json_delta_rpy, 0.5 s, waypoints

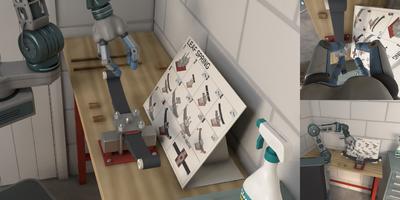R 330 -362 236, 19 -36 -92, 33 -85 40, 50, tips 0 -35 158, 35 0 158, 0 35 158, -35 0 157. Base. Camera -388 -1307 913, 55 62 -56, 77 -64 5

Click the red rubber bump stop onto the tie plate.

{"arm": {"position": {"x": 129.6, "y": 86.9, "z": -53.6}, "rotation": {"roll": 4.8, "pitch": -7.4, "yaw": 1.1}, "thumb": {"thumb_x": 0.0, "thumb_y": -0.1, "thumb_z": 0.0}, "index": {"index_x": 0.1, "index_y": 0.0, "index_z": 0.0}, "middle": {"middle_x": 0.0, "middle_y": -0.1, "middle_z": 0.0}, "ring": {"ring_x": -0.2, "ring_y": 0.0, "ring_z": 0.6}}}
